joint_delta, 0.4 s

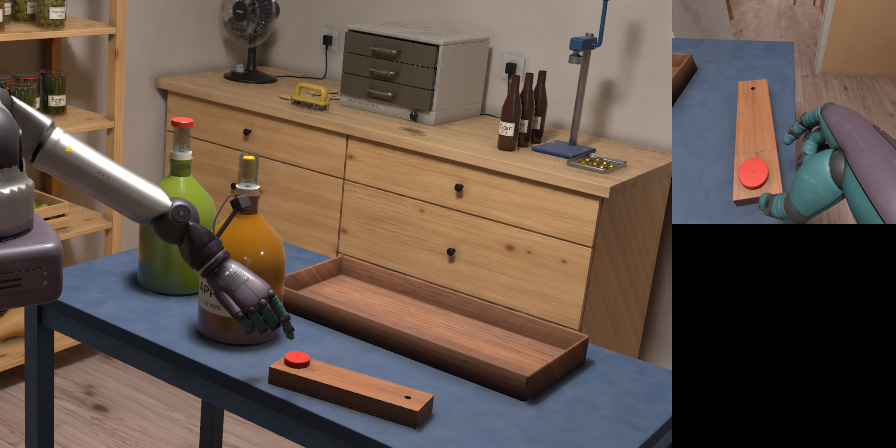R joints -71 94 -61 102 59 20 101, 562 40 909, 57 0 -82, 1 -100 0, 39, tips 15 10 125, 15 84 125, 7 44 74, -10 40 66, -22 39 59. Torso joints 842. Camera -356 -1264 1589, 59 75 -30, 80 -60 8

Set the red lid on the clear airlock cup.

R507507510497505490500500t500500499i500500500m500500500l500500500
